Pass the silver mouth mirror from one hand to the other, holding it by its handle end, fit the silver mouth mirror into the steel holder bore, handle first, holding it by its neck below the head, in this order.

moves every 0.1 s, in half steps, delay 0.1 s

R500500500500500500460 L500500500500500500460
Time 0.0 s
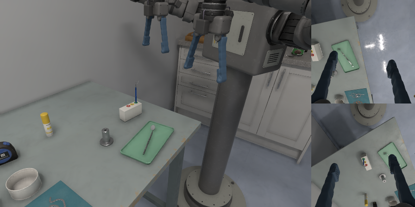C529 R500551453500600500557500418124e474499531 L538556395500600500557500418124e594506335

R500500500500508500460 L496506502500500500460
R500500500500522500460 L489516505500498500460
R500500500500548500500 L473536511500496500500
R500500500500576500460 L458556519500494500460
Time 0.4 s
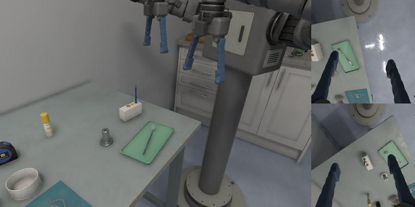C529 R500551453500600500550500413111e474499531 L537558396500600500558500418111e594506335

R500500500500600500460 L445574525500492500474
R500500500500612500460 L439584528500490500500
R500500500500618500460e493526493 L435588528500490502500
R500500500500620500461 L435590530500490502500
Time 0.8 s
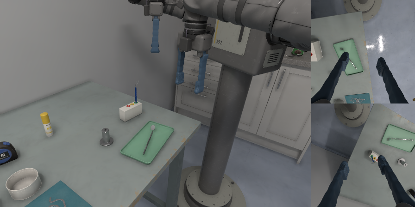C529 R500551453500600500492500400063e473501530 L527571400501600500562500421072e584512338

R500502500500622500500 L433590531500490502500
R500502500500622500500 L433590531500490502500
R500500500500622500500 L433588531500490502500
R500500500500622500500e495532491 L435588530500490502500e446562537
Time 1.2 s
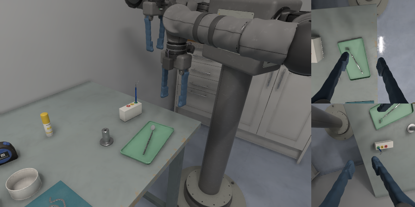C529 R500551453500600500426500433042e472506529 L515587405501600500567499426072e573521343

R500500500500618500500 L435586530500490502500
R500500500500614500500 L437586528500490502500
R500500500500596500500 L446572523
R500500500500572500500 L462552517498494502500
